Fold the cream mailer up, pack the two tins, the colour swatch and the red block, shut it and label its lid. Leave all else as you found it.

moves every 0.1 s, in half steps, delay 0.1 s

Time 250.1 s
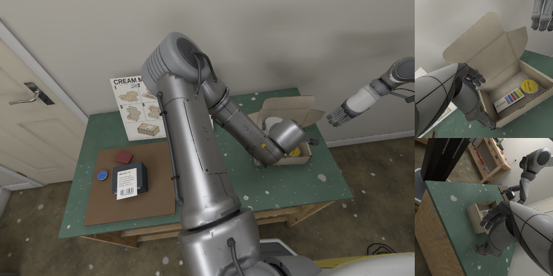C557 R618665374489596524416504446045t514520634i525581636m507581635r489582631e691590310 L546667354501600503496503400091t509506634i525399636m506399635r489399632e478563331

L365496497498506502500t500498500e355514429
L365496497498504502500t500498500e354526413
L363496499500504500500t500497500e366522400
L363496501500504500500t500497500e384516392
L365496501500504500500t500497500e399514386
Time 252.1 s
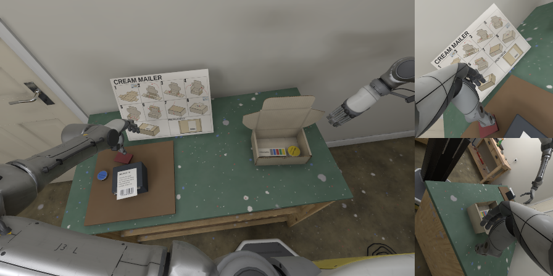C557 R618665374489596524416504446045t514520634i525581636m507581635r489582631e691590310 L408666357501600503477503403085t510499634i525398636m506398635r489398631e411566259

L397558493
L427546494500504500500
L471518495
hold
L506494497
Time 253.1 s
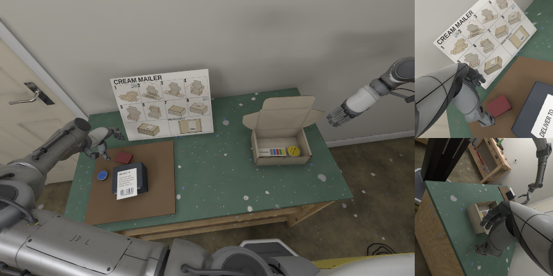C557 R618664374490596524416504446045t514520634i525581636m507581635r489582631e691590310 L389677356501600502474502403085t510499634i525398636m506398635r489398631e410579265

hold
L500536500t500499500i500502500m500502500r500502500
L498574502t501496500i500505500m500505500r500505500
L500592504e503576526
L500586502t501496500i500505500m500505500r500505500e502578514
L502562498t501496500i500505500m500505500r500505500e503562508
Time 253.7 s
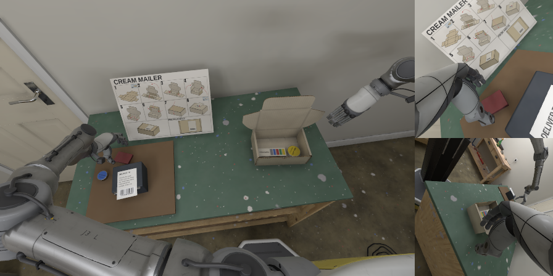C557 R618665374490596524416504446045t514520634i525581636m507581635r489582631e691590310 L389693357501600502474502403077t511496634i525403635m506403635r489403631e410593269

L502532496t501496500i500505500m500505500r500505500
L504512498t501496500i500505500m500505500r500505500
Lt501495500i500505500m500505500r500505500
Li500505500m500505500r500505500
Lt501495500i500505500m500505500r500505500
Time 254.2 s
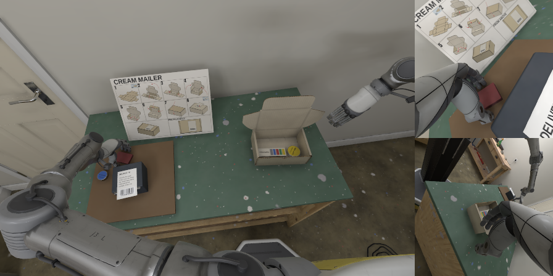C557 R618664374489596524416504446045t514520634i525581636m507581635r489582631e691590310 L389699357501600502474502403066t512492634i525410635m506410635r489410631e410597270

Li500505500m500505500r500505500
Lt501494500i500505500m500505500r500505500
Li500505500m500505500r499505500
Lt501494500i500505500m500505500r499505500
Lt501494500i500505500m500505500r500505500
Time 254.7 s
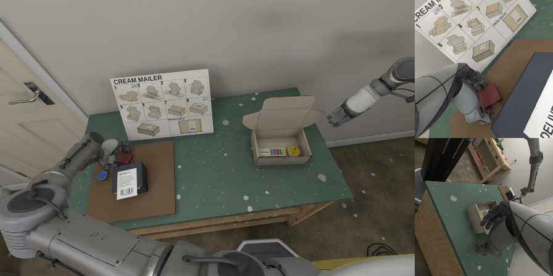C557 R618664374489596524416504446045t514520634i525581636m507581635r489582631e691590310 L389699357501600501474502403057t512491634i525418636m506418635r489418631e410597270

Lt501493500i500505500m500505500r500505500
Li500505500m500505500r500505500
Lt501493501i500506500m500505500r500505500
Li500506500m500505500r500505500
Lt500497500i500501500m500501500r500501500
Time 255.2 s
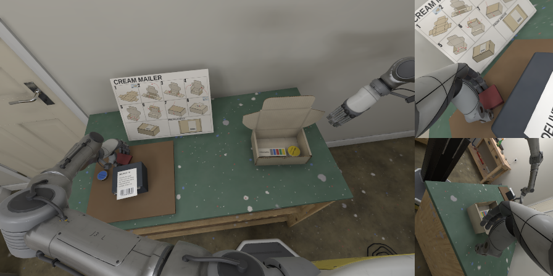C557 R618664374490596524416504446045t514520634i525581636m507581635r489582631e691590310 L389699357501600502474502403048t512489634i525426636m506426636r488426632e410597270

Lt501490499i500503499m500501499r500502499
Lt501482498i499506498m500503498r500503499
L504492498t502477497i499509497m500505498
L508444499t502478498r500502499
L516390498t502479498i499511498m500506499r500503499
L542370495500498500500t501479498
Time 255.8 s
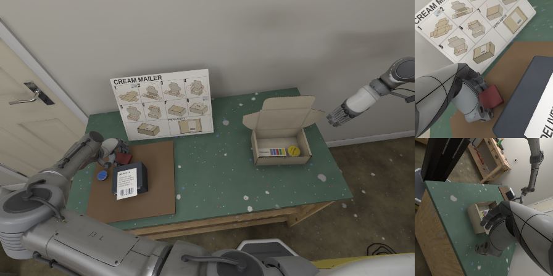C557 R618665374490597524416504446045t514520634i525581636m507581635r489582631e691590310 L389695358501600502474502403045t512488634i525427635m506426635r488426631e410594268

L570380496500496500500t501479497r500503499
L595408500500494500500t501479497i499511497m500506498
L613436502500494500500t501479498
L619466501500494498500t501479498
L619488499500494498500t501479497r500502500
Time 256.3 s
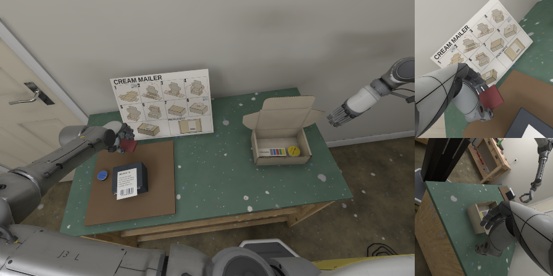C557 R618665374489596524416504446045t514520634i525581636m507581635r489582631e691590310 L412666357500600502478502402045t512488634i525427636m506426635r488426631e409571256

L625500498502496498500t501479497i499510497
L633502498502496498500t501479497e498520518
L638504495502494498500t501479497r500503499e502524534
L638504497502494498500t501479497e503530544
L639502499500494498500t501479497e506540556
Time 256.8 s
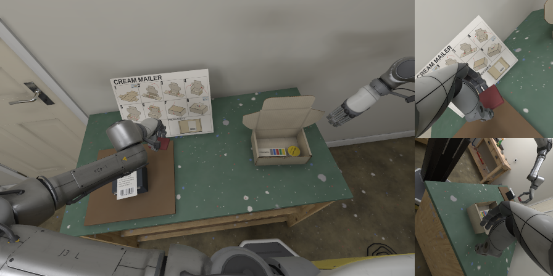C557 R618664374490596524416504446045t514520634i525581636m507581635r489582631e691590310 L444666357500600502483502401045t512487634i525427635m506426635r488426631e409575258

L636502497500494500500t501479497e509544565
L636502497500496500500t501479497e519544580
L636500497500496498500t501479497
L636502497500496498500t501479497
L634502495500496500500t501479497
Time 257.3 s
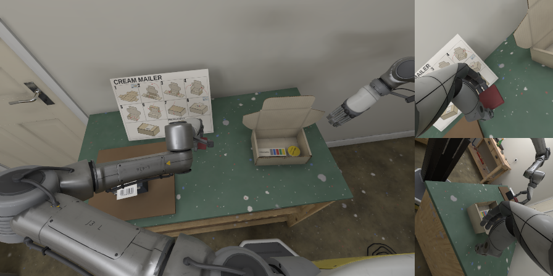C557 R618664374490596524416504446045t514520634i525581636m507581635r489582631e691590310 L481667356500600502489502401045t512488634i525427635m506426635r488426631e413586277

L634502495500494500500t501479497e564552612
L636502497500494500500t501479497e581550616
L636502497500496500500t501479497e595550612
L636502495500496500500t501479497e608544607
L635508499500494500500t501479497e620540600
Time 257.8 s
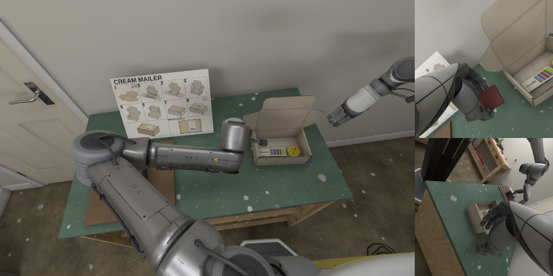C557 R618665374490596524416504446045t514520634i525581636m507581635r489582631e691590310 L519668356501600502494502400045t512488634i525427635m506426635r488426631e432601306

L631518506500494500500t501479497e626546585
L623536519502494500500t501479497e624552567
L608558532502494500500t501479497e618556548
L573552528t501479497e579542526
L529522511t501479497
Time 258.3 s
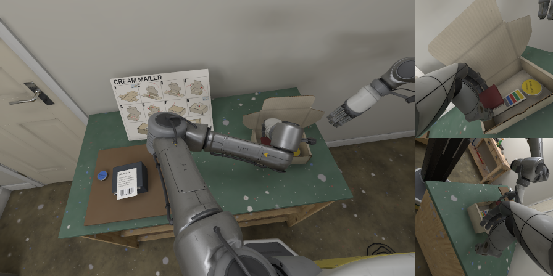C557 R619665374489596524416504446045t514520634i525581636m507581635r489582631e691590310 L556678360500600502500502400045t512488634i525427635m506426635r488426631e469616328

Lt501479497
Lt501479497
Lt501479497
Lt501479497
L498508500t501479497
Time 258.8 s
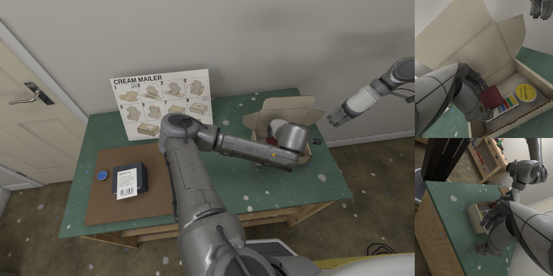C557 R618664374489596524416504446045t514520634i525581636m507581635r489582631e691590310 L558680361500600502500502400045t512488634i525427635m506426635r488426631e469616328

L498534498t501479497
L496558496t501479497
L496568496t501479497e509540489
L498564498t501479497e511536491
L500546498t501479497
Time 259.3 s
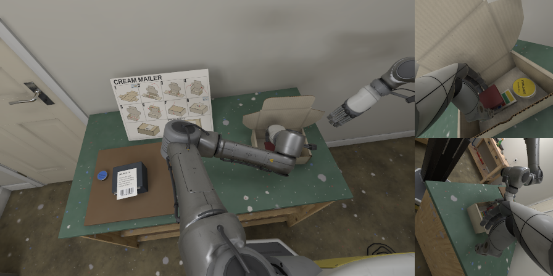C557 R618665374489596524416504446045t514520634i525581636m507581635r489582631e691590310 L558691361500600502500502400045t512488634i525427635m506426635r488426631e470623326

L498526498t501479497
L498510496t501479497
Lt501479497
L498498498t501479497
Lt501479497
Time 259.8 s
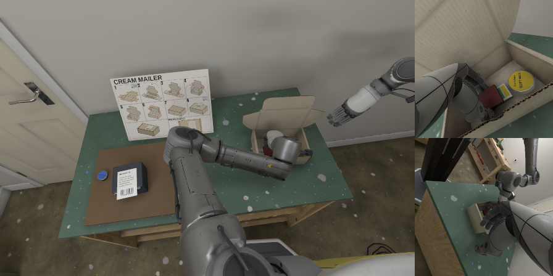C557 R618665374489596524416504446045t514520634i525581636m507581635r489582631e691590310 L558698361500600502500502400045t512488634i525427635m506426635r488426631e471627325

Lt501479497
Lt500479497
Lt500479497
L498496496t500479497
Lt500479497
L498498498t500479497
Lt500479497
Lt500480497r501502500
Lt500490499i499505499m500503499r500501500
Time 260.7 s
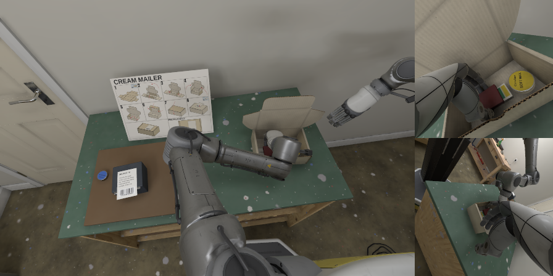C557 R618665374489596524416504446045t514520634i525581636m507581635r489582631e691590310 L557698361500600502500502400045t512488634i525427635m506426635r489426631e471627325

L498500498t500501500i500499500m500500501r499500500
L498498498m500499500r499500500
L498494498i500499500r500499500
L500460496t500499500i500499500m500499499r500498500
L499408494t500501500i500498500m500498500r500498500e494448517
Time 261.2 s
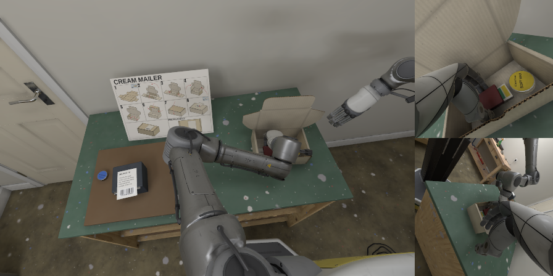C557 R618665374489596524416504446045t514520634i525581636m507581635r489582631e691590310 L557695361500600502500502400049t512490634i525425636m506425636r488425632e470626325

L486380485500498500500t499504500i500495500m500494500r500494500e480424518
L469380473t499506500i500488500m500488500r500488500e465426508
L438406465498498502500t499507500i500485500m500485500r501485500e438440489
L403440460498496502500t499507500i500485500m500486500r501485500e410454466
L379468465498494500500t499507500i500488500m500489500r500488500e393468443
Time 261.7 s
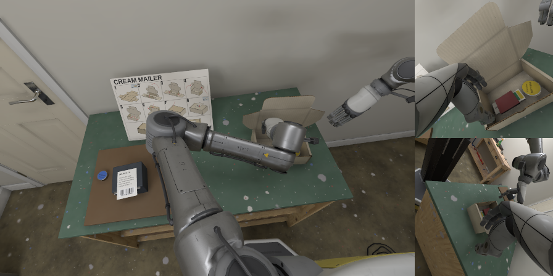C557 R619665374489596524416504446045t514520634i525581636m507581635r489582631e691590310 L548670355500600503502503400070t511496634i525411636m506410636r489410632e461611326

L369486476500494500500t499503500e388468428
L367494482500494502500
L367496482498496500500t500498500
L369496482498496500500t500497500e404458396
L368494484500494500500e416452391
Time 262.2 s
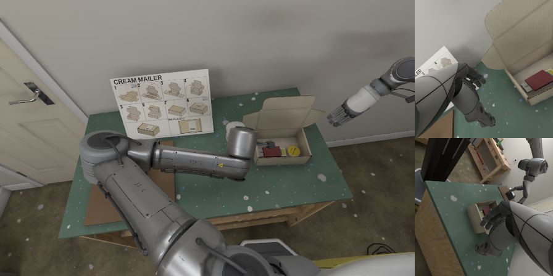C557 R618665374489596524416504446045t514520634i525581636m507581635r489582631e691590310 L512666350501600503507502400083t510500634i525401636m506402636r488401632e431602305

L368494484500494500500t500497500e426448389
L369496484500494500500e441444388
L371496484500494500500e454444390
L369494484500494502500e466446395
L369494482500494502500e477444402
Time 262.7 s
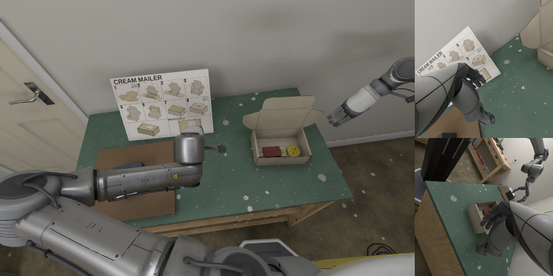C557 R618664374489596524416504446045t514520634i525581636m507581635r489582631e691590310 L476665347500600503512502401079t511497634i525401636m506402636r488401632e411587273

L369494484500494500500
L371494484
L371494484500494500500
L369494484500494500500
L371494484500494500500
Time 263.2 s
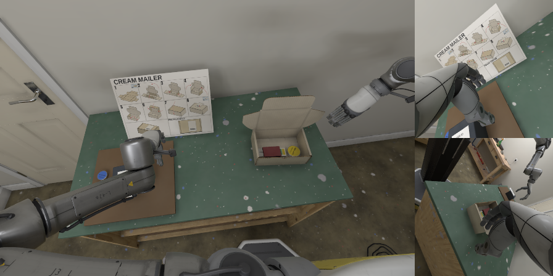C557 R618664374489596524416504446045t514520634i525581636m507581635r489582631e691590310 L436664343500600502517502401079t511497634i525401636m506402636r488401632e408571245

L371494484500494502500
L371494484500494502500
L371496484500494500500
L371502482502494500500
L375514483502494502500
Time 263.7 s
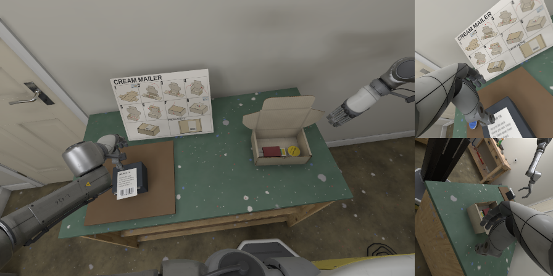C557 R618664374489596524416504446045t514520634i525581636m507581635r489582631e691590310 L400664339501600502522502402079t511497634i525401636m506402636r488401632e409566238

L379530483500494502500
L394540483500494502500
L414540487
L426540488498496502500
L447528492e498518538
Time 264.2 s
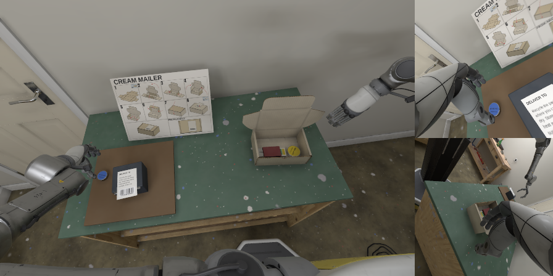C557 R618664374490596524416504446045t514520634i525581636m507581635r489582631e691590310 L375674336501600503525503403079t511497634i525401636m506402636r488401632e408571243

L477510496e501506524
L496498498
hold
hold
hold
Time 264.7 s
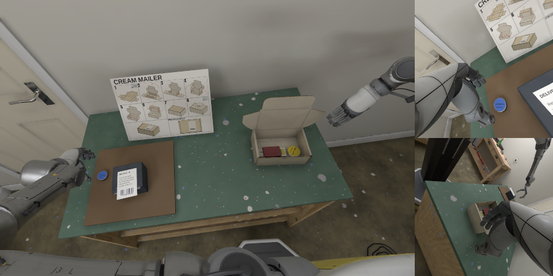C557 R618664374490596524416504446045t514520634i525581636m507581635r489582631e691590310 L369676335500600502526502404079t511497634i525401636m506402636r488401632e408573247

hold
hold
L506498499
hold
hold
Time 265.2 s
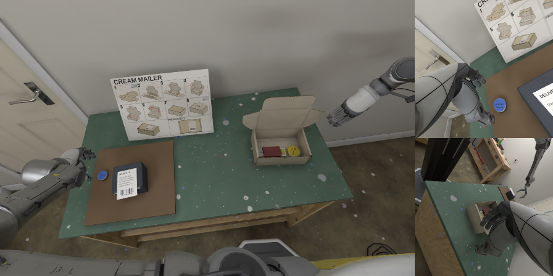C557 R618664374490596524416504446045t514520634i525581636m507581635r489582631e691590310 L370677335500600502526502404079t511497634i525401636m506402636r488401632e408573247

L504496498
hold
L504502498t500499500m500502500r500501500
L504522500t501496500i500503500m500505500r500504500
L504546502e493542511
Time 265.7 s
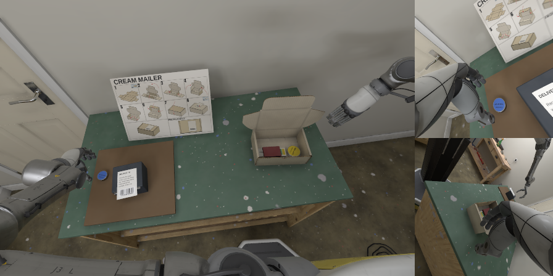C557 R618664374490596524416504446045t514520634i525581636m507581635r489582631e691590310 L370678335500600502526502404078t511496634i525401636m506403636r488401632e408573247

L506558501t501496500i500503500m500505500r500504500e490560503
L504560498t501496500i500503500m500505500r500504500e492562499
L502558500t501496500i500503500m500505500r500504500e494564501
L502556498t501496500i500504500m500505500r500504500e496562500
L502544498t501496500i500504500m500505500r500505500e496554500
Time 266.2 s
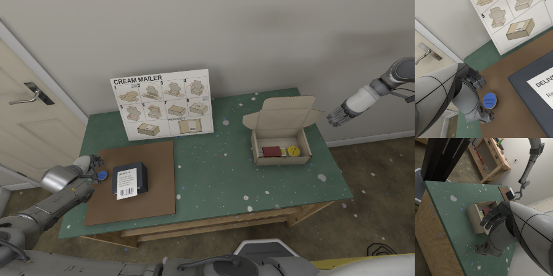C557 R618665374490596524416504446045t514520634i525581636m507581635r489582631e691591310 L371695336500600502526502404064t512489634i525407636m506412636r488409632e406590248

L500528500t501495500i500504500m500506500r500505500e498538504
L502512498t501496500i500504499m500506499r500505500e499522506
Lt501496500i500504499m500506499r500505500e498510504
L502502500t501496500i500505500m500505500r500505500
Lt501496500i500505500m500504500r500506500
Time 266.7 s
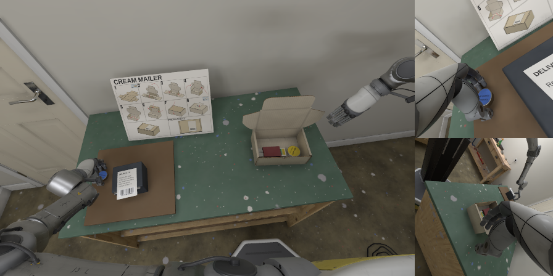C557 R618665374490596524416504446045t514520634i525581636m507581635r489582631e691591310 L371699336500600502526502404052t513485634i525414635m506421635r488417632e405594248

Lt501495500i500505500m500504500r500506500
Li500505500m500505500r500506500
Li500504500m500505500r500506500
Lt501494500i500504500m500505500r500506500
Li500504500m500505500r500506500
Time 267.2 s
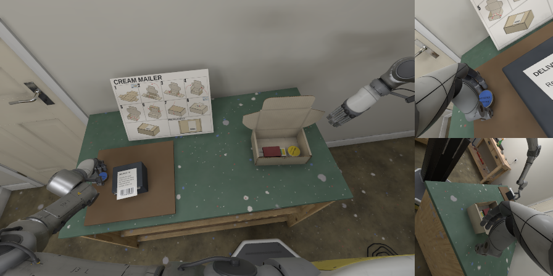C557 R618664374490596524416504446045t514520634i525581636m507581635r489582631e691591310 L371699336500600501526501404045t513485634i525421635m506427635r488425632e406594248

Li500504500m501500500r500506500
Lt500498500i500504500m500499500r500506500
Li500504500r500506499
Li500504500r500506499
Li500504500r500506500
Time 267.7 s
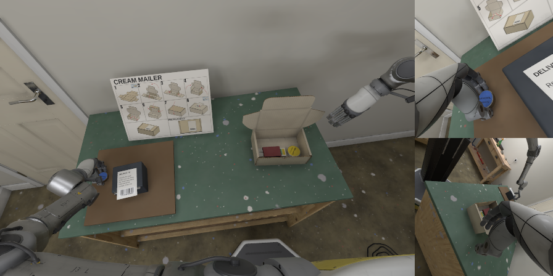C557 R618664374490596524416504446045t514520634i525581636m507581635r489582631e691591310 L371699336500600501526501404042t513485634i525428635m506427636r489436631e406594249

Li500504500
Lt501496500i500499500m500501500r500499500
Lt501489499i499502499m500503499r500494500
Lt502482498i499506498m500504498
Lt502478497i499509498m500505498
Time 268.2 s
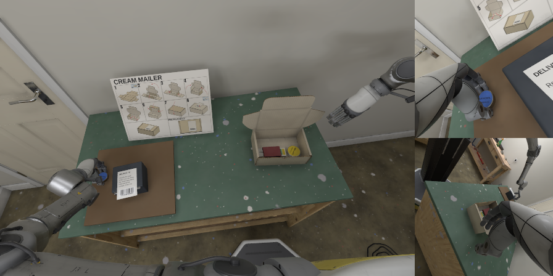C557 R618664374490596524416504446045t514520634i525581636m507581635r489582631e691591310 L371699336500600501526501404039t513484634i525429635m506428635r489435631e406594248

Lt501480497
Lt501479497i499510498m500506499r500501500
Lt501480497i499510497m500507498r500502500
Lt501479497
L500492500t501479497
L506446501t501479496
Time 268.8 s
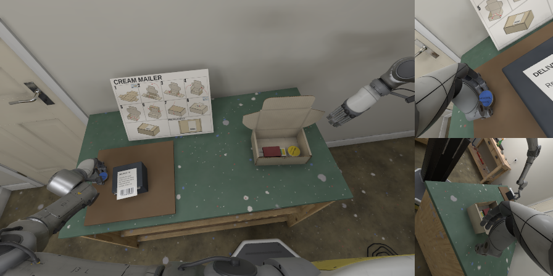C557 R618664374490596524416504446045t514520634i525581636m507581635r489582631e691591310 L371699336500600501526501404037t513483634i525430635m507429635r489435632e406594248

L516394500t501480496e504412485
L546376499502502502500t501480496e509400473
L579386501t501480497
L603410507500504498500t501480497
L616434511500506498500t501480497
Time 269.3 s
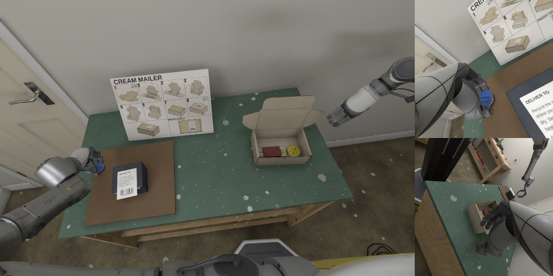C557 R618664374490596524416504446045t514520634i525581636m507581635r489582631e691590310 L382673337499600503525503403037t513482634i525430635m507429635r489435632e408571241

L626460512500506498500t501480497
L634480511500506498500t501480496
L638492511t501480496
L638498509500504498500t501480496
L636500509500506498500t501481496
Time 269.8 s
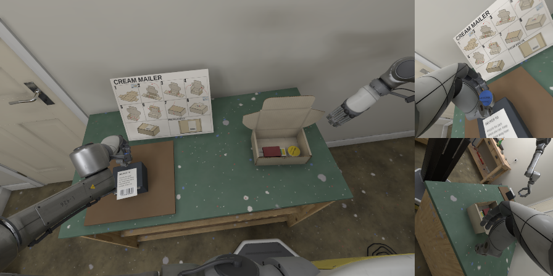C557 R618664374490596524416504446045t514520634i525581636m507581635r489582631e691590310 L413666341499600503521503402037t513482634i525430635m507429635r489435632e408569240

L634500512500506498500t501481497
L634502512500506500500t501481497
L634500512500506500500t501480497e494562559
L634500512t501480497e500566574
L634500514500504498500t501480496e507580584
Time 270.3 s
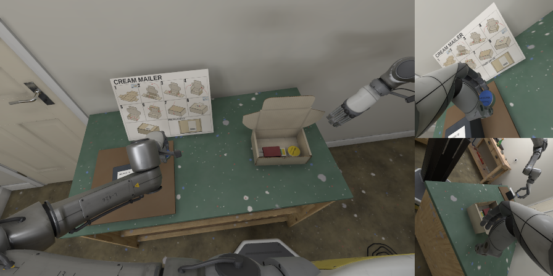C557 R618664374490596524416504446045t514520634i525581636m507581635r489582631e691590310 L454666344499600503517503401037t513482634i525430635m507429635r489435632e407585255

L634502514500506498500t500480496e518586595
L632502512500506500500t500480496e529584603
L634500512500506500500t500481496
L634502512500506500500t500481496
L634498512t500480497e571574617
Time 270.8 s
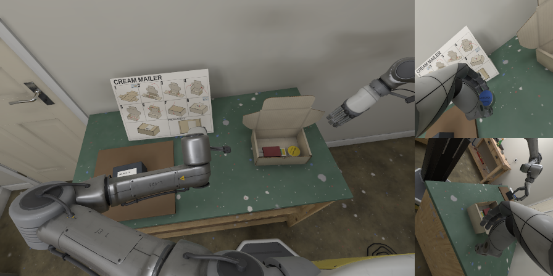C557 R618665374490597524416504446045t514520634i525581636m507581635r489582631e691590310 L487667347500600503513502401037t513482634i525430635m507429635r489435632e413604276

L632500512500504500500t500480497e587562617
L632500512500506500500t500480497e599556610
L634500512500506500500t500480496e608550603
L632500512500506500500t500480496e615542592
L632502510t500480496e620532583
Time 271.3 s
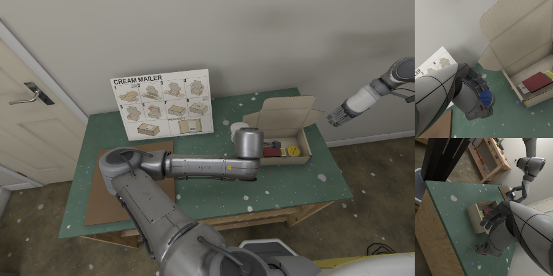C557 R618665374490596524416504446045t514520634i525581636m507581635r489582631e691590310 L523668351500600503508503400037t513482634i525430635m507429635r489435632e438621306

L632500510500504500500t500481496e623524573
L630502512500506500500t500481496e623520559
L629512516500506498500t500480496e620518545
L623524523502504498500t500480497e614516534
L612544532502504498500t500480497e605518521
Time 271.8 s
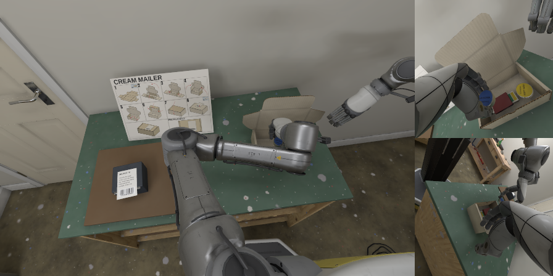C557 R618665374489596524416504446045t514520634i525581636m507581635r489582631e691590310 L564670356499600502503502400037t513482634i525430635m507429635r489435632e479629327

L592560536502506498500t500480497e587522509
L551540523t500480496
L513512507t500480496
Lt500480496
Lt500481496
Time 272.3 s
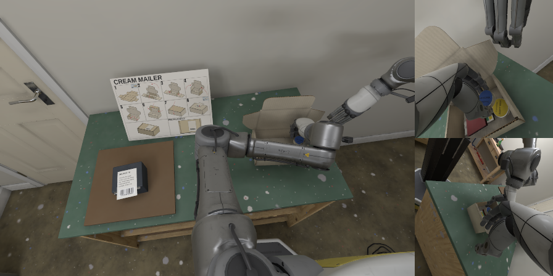C557 R619665374489596524416504446045t514520634i525581636m507581635r489582631e691590310 L581680361499600502501502400037t513482634i525430635m507429635r489435632e491631328

Lt500481496
Lt500480496
L496500500t500480497
L494500499t500480497
Lt500480497
